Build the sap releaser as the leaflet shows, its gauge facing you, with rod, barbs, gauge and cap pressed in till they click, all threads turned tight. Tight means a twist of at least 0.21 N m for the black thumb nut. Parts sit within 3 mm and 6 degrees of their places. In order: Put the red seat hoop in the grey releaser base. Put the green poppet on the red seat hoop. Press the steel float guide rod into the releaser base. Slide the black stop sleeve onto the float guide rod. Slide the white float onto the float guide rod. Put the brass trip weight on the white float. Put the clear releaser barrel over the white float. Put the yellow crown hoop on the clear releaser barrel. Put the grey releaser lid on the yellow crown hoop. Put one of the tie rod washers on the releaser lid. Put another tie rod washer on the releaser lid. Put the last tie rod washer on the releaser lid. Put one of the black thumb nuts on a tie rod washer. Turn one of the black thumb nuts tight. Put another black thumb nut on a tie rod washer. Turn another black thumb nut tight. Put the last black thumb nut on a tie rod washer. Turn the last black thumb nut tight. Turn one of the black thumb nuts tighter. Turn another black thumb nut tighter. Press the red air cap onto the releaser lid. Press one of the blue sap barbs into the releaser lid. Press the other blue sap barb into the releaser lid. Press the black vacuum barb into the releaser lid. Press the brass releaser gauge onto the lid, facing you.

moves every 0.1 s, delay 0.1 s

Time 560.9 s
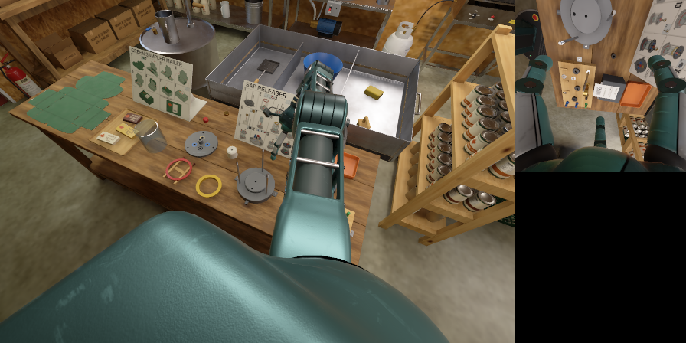C557 R530648375499600500574501567148t500416653i573542653m427542653e528571326 E548557

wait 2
R500500502501499500500
R500500505503496500500
R499501509506494501500
R499501512508492501500
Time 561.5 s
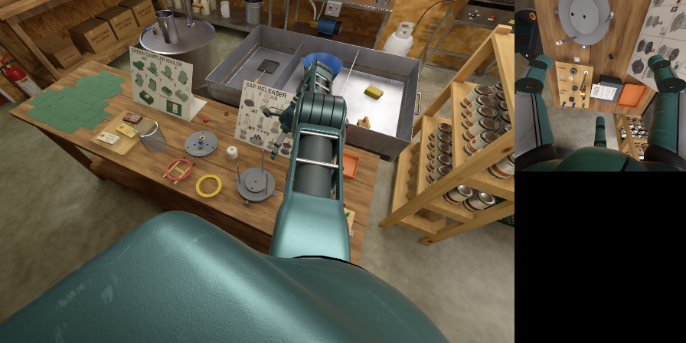C557 R529648377499600503571499570148t500416653i573542653m427542653e528571326 E548557

R499500515509489501500
R497499518511486501500
R496500520513484501500
R495498522514482501500e497511499
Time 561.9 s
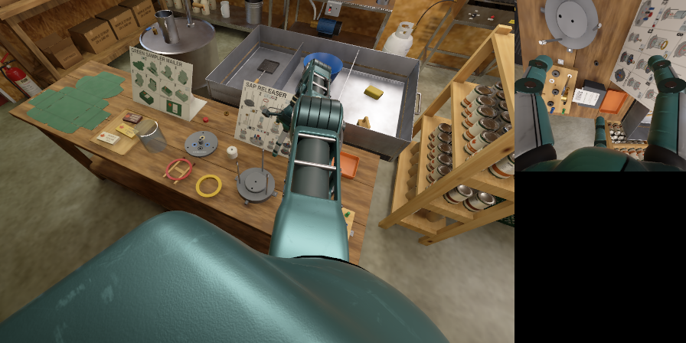C557 R528648384496598517558488581148t500416653i573542653m427542653e527573326 E548557

R494497522515479501500e496519499
R492495522516477501500e496517499
R491493522516475500500e496512497
R490493520517473499500e495515499
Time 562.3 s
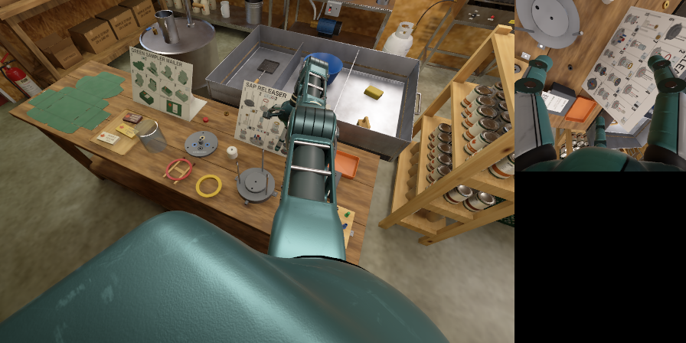C557 R525646394485592536531469590148t500416653i573542653m427542653e526579325 E548557

R488491518517471498500
R487491515517469497500
R486491511516467496500
R486490507515466494500
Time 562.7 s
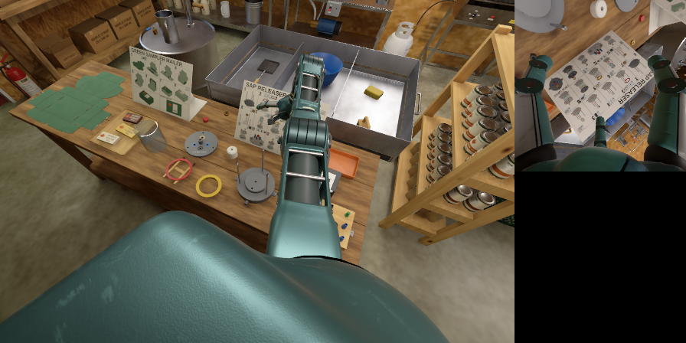C557 R520642402469582548489447584148t500416653i573542653m427542653e524585324 E548557

R487491502514466493500
R489492498513465492500
R491493494512465490500
R493494491511465489500
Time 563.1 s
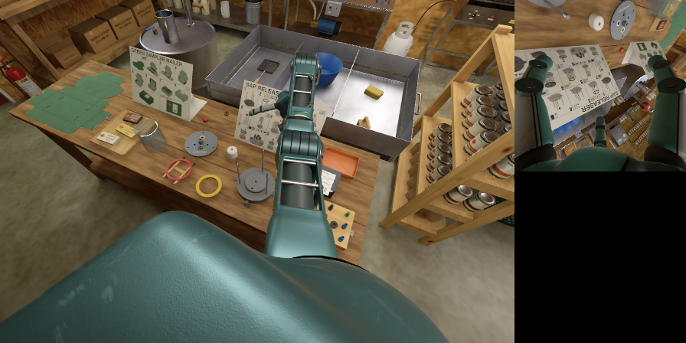C557 R514638402453577544445436554148t500416653i573542653m427542653e522592322 E548557

R495495488509466488500
R498496485507467486500
R501498483506468485500
R505499483505469485500
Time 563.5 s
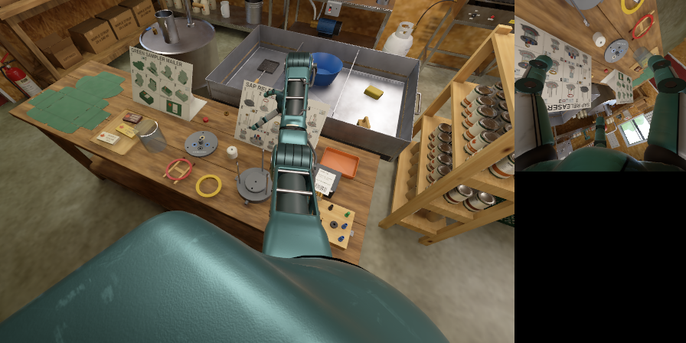C557 R512636396450582529416446509148t500416653i573542653m427542653e519599320 E548557

R508498483503470485500
R510498482502473484500
R511498482501475484500
R513497483501477484500
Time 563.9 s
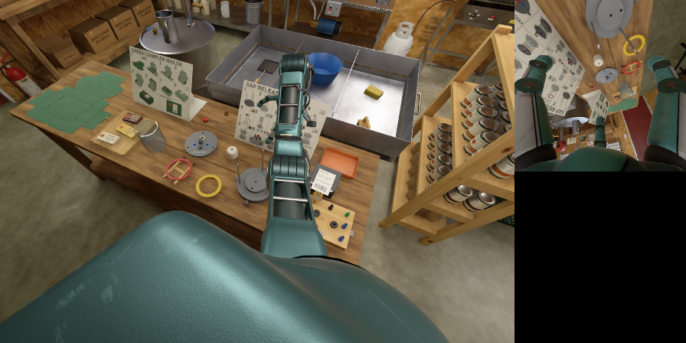C557 R516635388462591514411467470148t500416653i573542653m427542653e517605316 E548557

R514496485500479484500
R514497486499482485500
R514496487499484487500
R513496488499486488500
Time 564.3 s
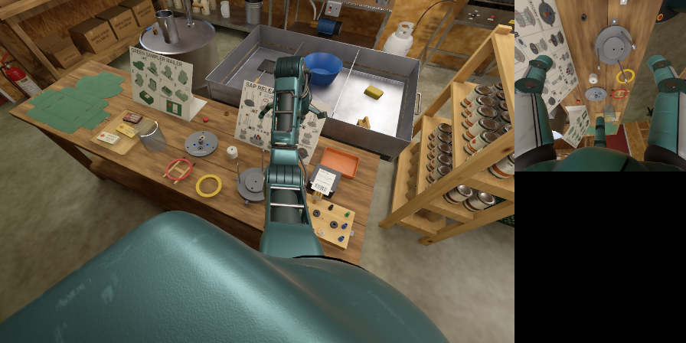C557 R523634382481598505418487444148t500416653i573542653m427542653e515610314 E548557

R512496490498488489500
R509496492498491491500
R508497493499493493500
R506497495499494494500
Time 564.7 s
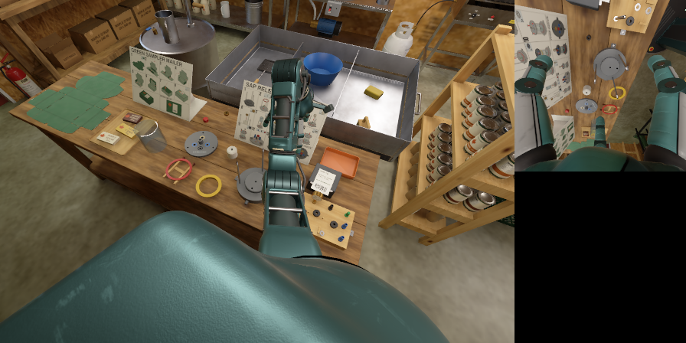C557 R528632377495600501428497431148t500416653i573542653m427542653e514613312 E548557

R504498497
R502499499500499498500
hold
hold
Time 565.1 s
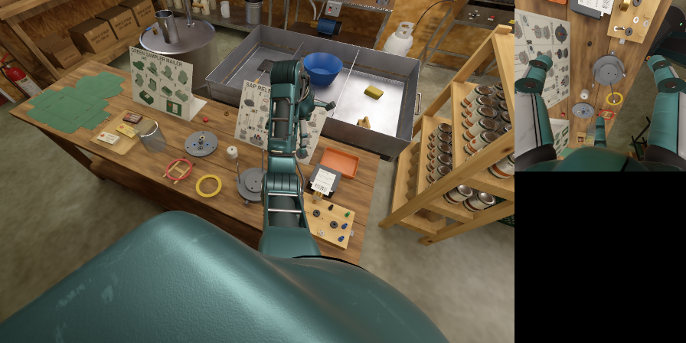C557 R530632376500600500431500428148t500416653i573542653m427542653e514614311 E548557

hold
B500500505
B499500515
B498500527
R498500500 B497500537
